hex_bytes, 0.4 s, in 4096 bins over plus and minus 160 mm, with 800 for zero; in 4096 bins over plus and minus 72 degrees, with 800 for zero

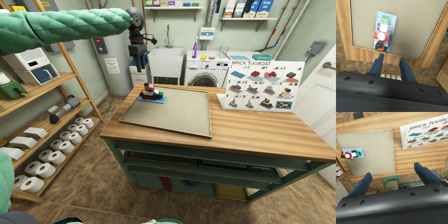R 264 -18 621, 0 100 0, 100 0 -8, 110. L -151 226 637, 0 100 0, -23 0 -97, 42. Camera 469, 0 65 76, 100 0 0

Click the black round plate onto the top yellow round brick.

done
